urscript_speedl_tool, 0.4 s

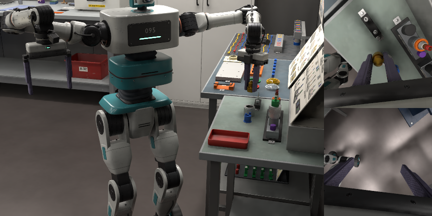R -401 525 1524, 0 100 0, -89 0 -45, 128. L 388 658 1889, 1 100 0, 72 -1 -69, 29. Base. Camera 771, 0 37 93, 100 1 0

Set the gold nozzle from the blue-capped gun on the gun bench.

speedl(in_tool([0.000, 0.000, 0.000, 0.00, 0.00, 0.00]), a=5) # right
rq_move(0) # right
speedl(in_tool([-0.010, -0.082, 0.192, -0.01, 0.00, 0.15]), a=5) # left
rq_move(255) # left
set_base([0.000, 0.000, 0.000])
